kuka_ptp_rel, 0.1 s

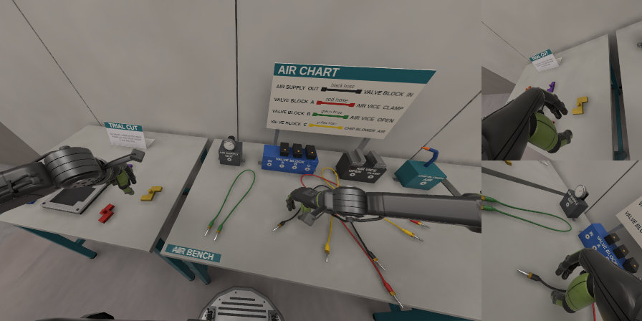R joints 92 61 -121 128 -140 44 -120, 395 -180 91, -4 -1 -100, 87 50 -4, 27, tips 15 26 124, 24 68 126, 6 68 125, -10 40 66, -22 39 60. L joints 92 86 -95 133 52 -80 81, 395 376 205, -1 0 -100, -86 -51 1, 27, tips 15 -26 124, 23 -68 125, 6 -68 125, -10 -40 66, -21 -39 60. Torso joints 457. Base. Camera 104 5 629, 71 4 -70, 5 -100 0

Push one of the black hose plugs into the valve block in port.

R: GRIP(27.5)
L: GRIP(27.3)
SET_base({forward 4.2, left 0.4, turn_left 2.34})
